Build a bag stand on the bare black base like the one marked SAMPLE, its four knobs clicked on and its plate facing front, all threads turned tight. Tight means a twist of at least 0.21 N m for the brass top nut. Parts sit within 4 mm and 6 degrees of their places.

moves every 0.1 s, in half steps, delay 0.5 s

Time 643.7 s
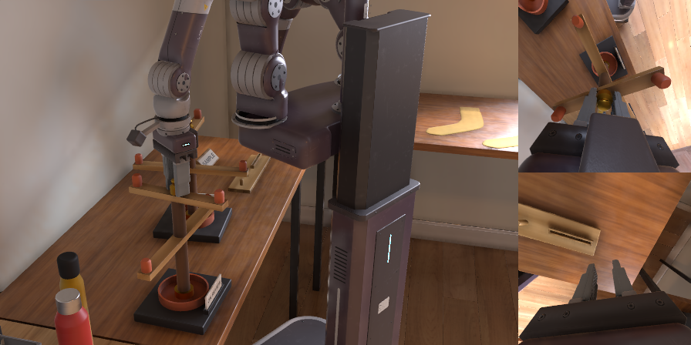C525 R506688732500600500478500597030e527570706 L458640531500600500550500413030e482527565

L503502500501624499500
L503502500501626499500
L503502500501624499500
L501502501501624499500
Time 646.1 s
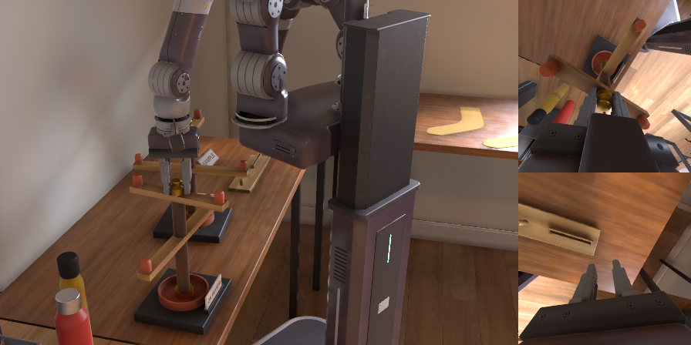C525 R506688732500600500478500597030e527570706 L458640531500600499599500490030e482527565

L503500500500500500508
L501500499500498500500
L501500499500462500500
L501498501500416500500
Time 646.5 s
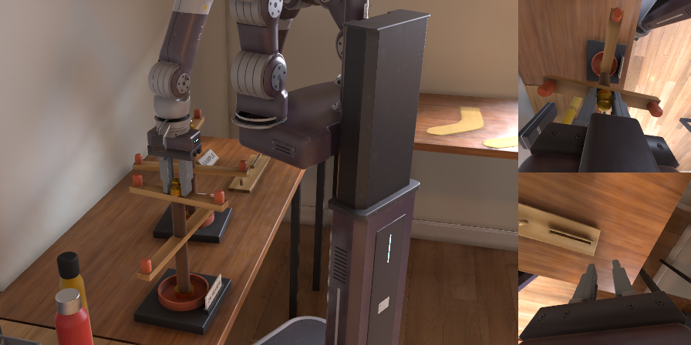C525 R506688732500600500478500597030e527570706 L458640531500600500593500464030e482527565

L501498501500388500500
L503498500500380500500
L501498499500380500500
L501498499500380500500
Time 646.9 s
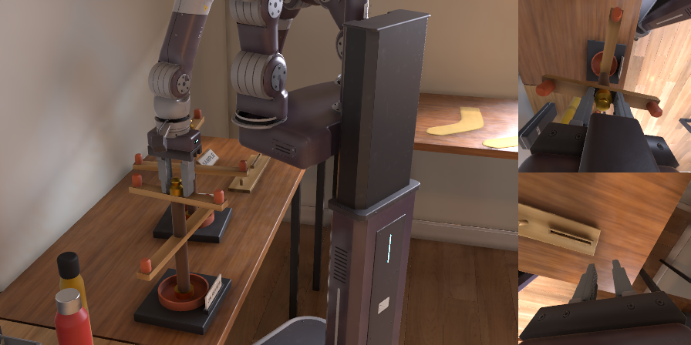C525 R506688732500600500478500597030e527570706 L458641531500600500594500466038e482527565

L501498501500380500500
L501500501500380500500
L503500500500382500500
L501498499500382500500
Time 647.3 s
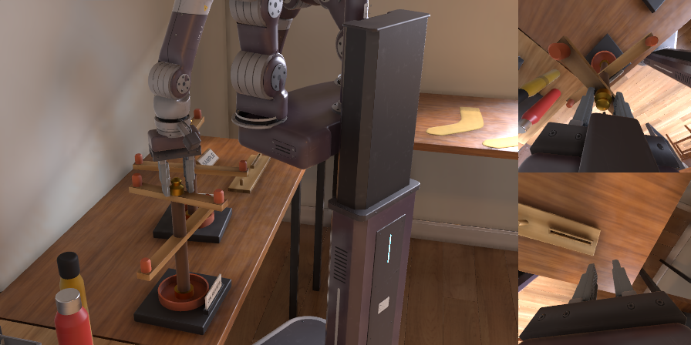C525 R506688732500600500478500597030e527570706 L458641531500600500590500543038e482527565

L501498499500380500500
L501498501500380500500
L501498501500380500500
L503498500500380500500
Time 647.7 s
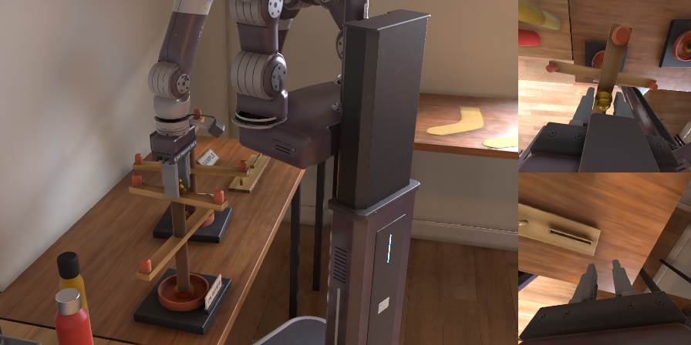C525 R506688732500600500478500597030e527570706 L458641532500600500526500597038e482527565

L501498499500380500500
L501500499500380500500
L501498501500382500500
L501498501499382501500
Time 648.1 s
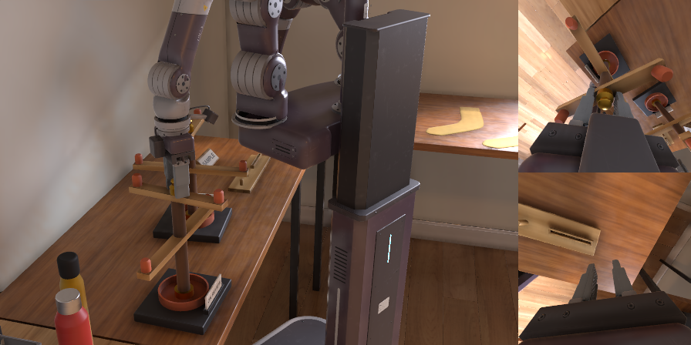C525 R506688732500600500478500597030e527570706 L458640532501600500444500583038e482527565

L503498500499380501500
L503500500500382500500
L501498499500412500500
L500498500500448500462
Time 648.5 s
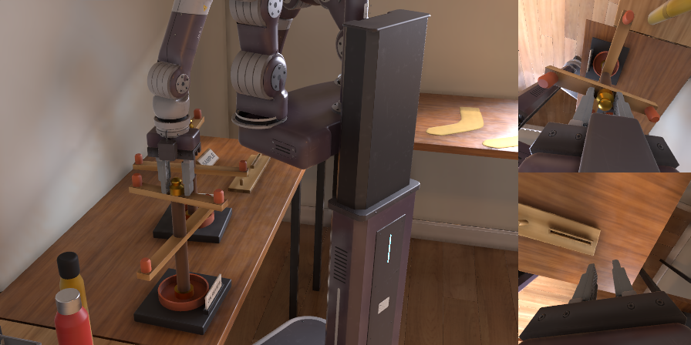C525 R506688732500600500478500597030e527570706 L458641531501600500401501512038e482528565

L500498500500478500500
L503500500500494500500
hold
L503500500500504500500
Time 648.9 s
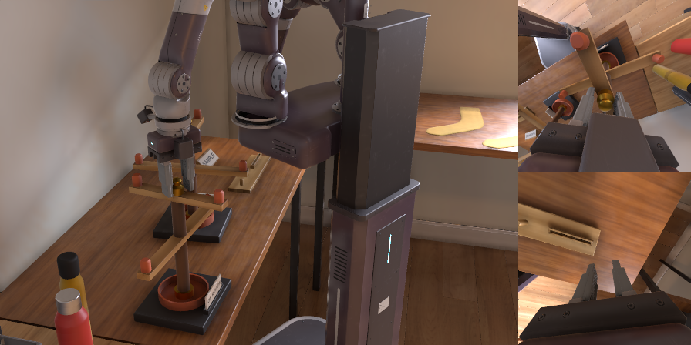C525 R506688732500600500478500597030e527570706 L458640531501600500424501435038e482527565

L501500501500540500500
L501500501500586500500
L503500500500614500500
L503500500501622499500
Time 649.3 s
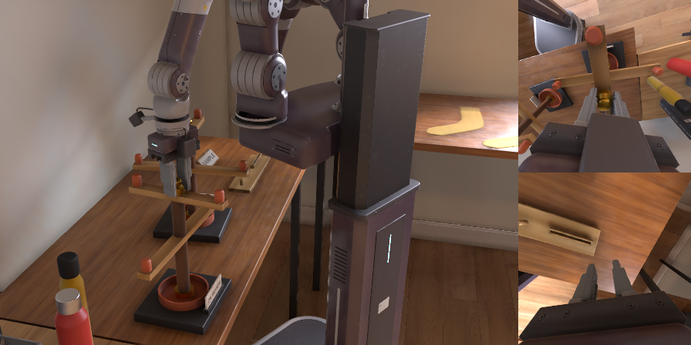C525 R506688732500600500478500597030e527570706 L458640531500600500435500424029e482527565

L503500500501622499500
L501500501501622499500
L503500500501624499500
L503500500501622499500
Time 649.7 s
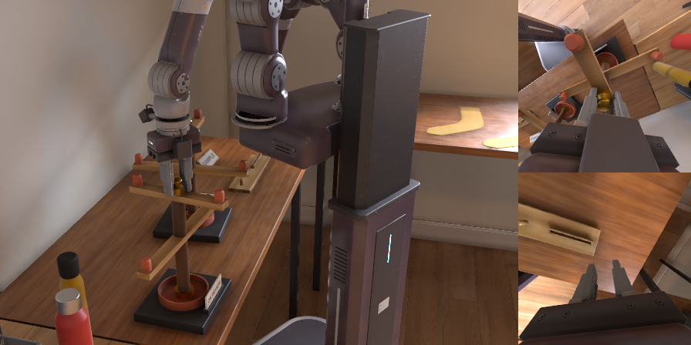C525 R506688732500600500478500597030e527570706 L458640531500600500411500455029e482527565

L503500500500622500500
L503500500500624500500
L503500500500624500500
L503500500501620499500
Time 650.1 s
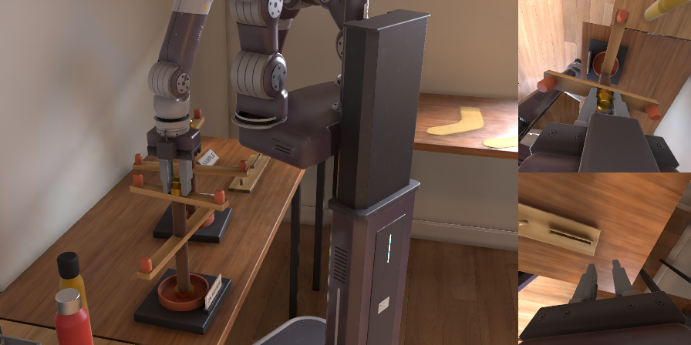C525 R506688732500600500478500597030e527570706 L458640531500600500408500540029e482527565

L503500500501598499500
L501500501501570499500
L501500501500550500500
L501500501501546501500
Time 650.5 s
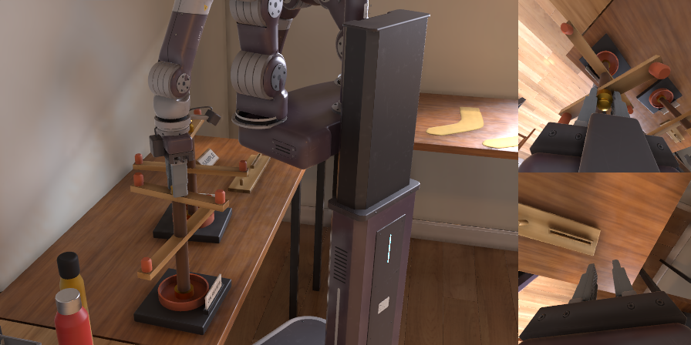C525 R506688732500600500478500597030e527570706 L458640531500600500473500596029e482527565

L503500500503544500500
L503500500501544499500
L503500500501546499500
L503500500501546499500
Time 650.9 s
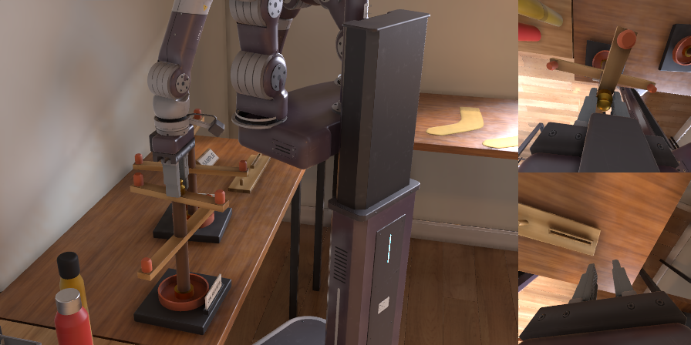C525 R506688732500600500478500597030e527570706 L458640531501600499535500594029e482527565

L503500500501546499500
L504500501501546499500
L503500500500538500500
L501498499500488500500
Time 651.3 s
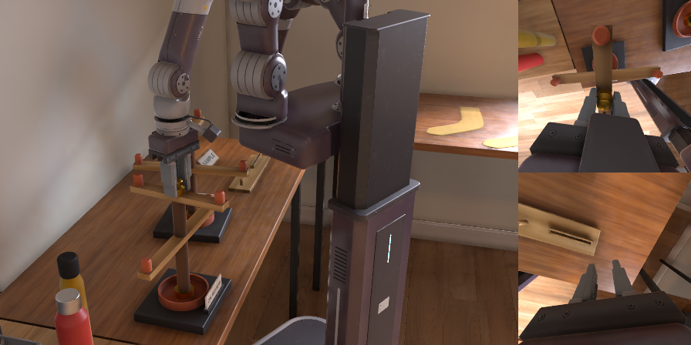C525 R506688732500600500478500597030e527570706 L457640531500600499563500578029e482527565

L501498499500474500500
hold
hold
hold
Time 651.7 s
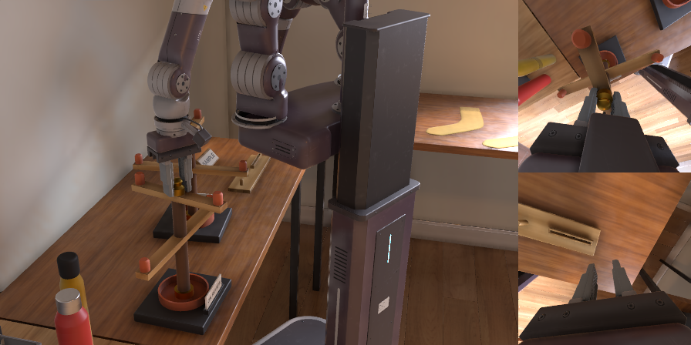C525 R506688732500600500478500597030e527570706 L458640531500600500584500554029e482527565

L501498501500508500500
L501498501500516500500
L503498500500518500500
L503498500500516500500
hold
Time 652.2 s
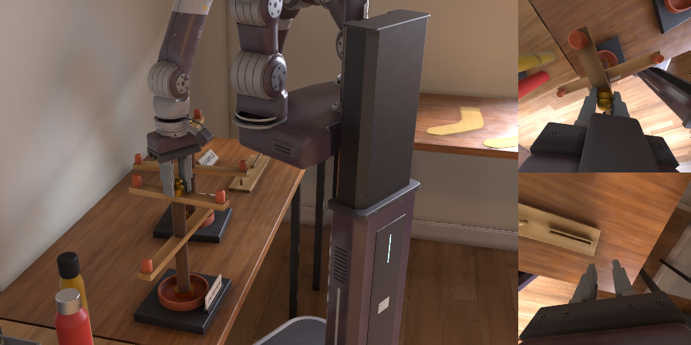C525 R506688732500600500478500597030e527570706 L458640531501600500579500562029e482527565

L503498500500506500500
hold
hold
hold
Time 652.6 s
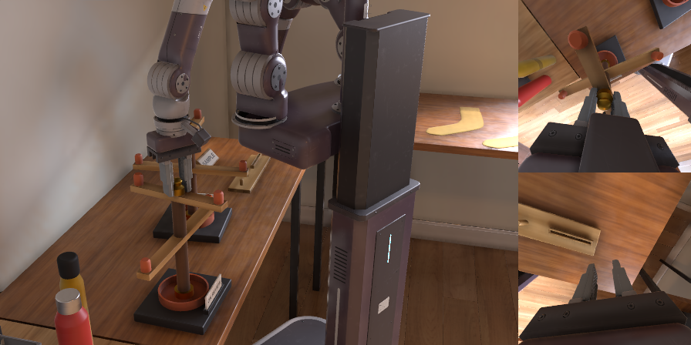C525 R506688732500600500478500597030e527570706 L458640531501600500584500555029e482527565

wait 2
L503498500500490500500
L503498500500478500500
L503498500500474500500
L501498499500476500500
L500498500500480500500
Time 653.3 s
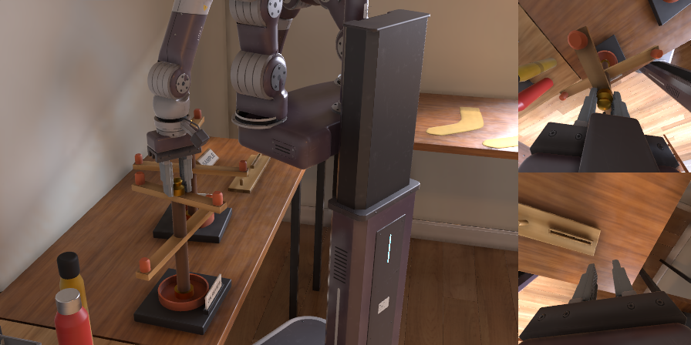C525 R506688732500600500478500597030e527570706 L458640531500600500585500552029e482527565

L501498501500484500500
hold
L503498500
hold
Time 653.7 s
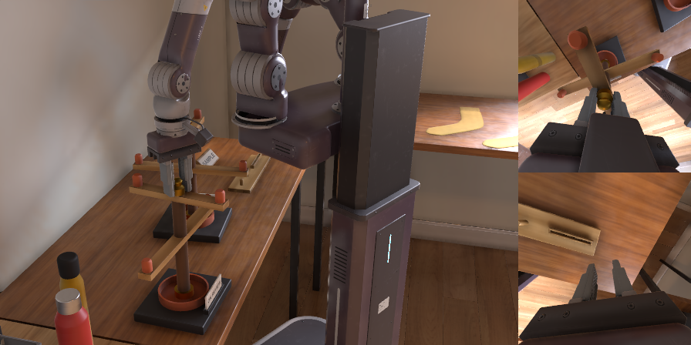C525 R506688732500600500478500597030e527570706 L458640531500600500579500562029e482527565

hold
L501498499500504500500
L500498500500508500500
L501498501500508500500
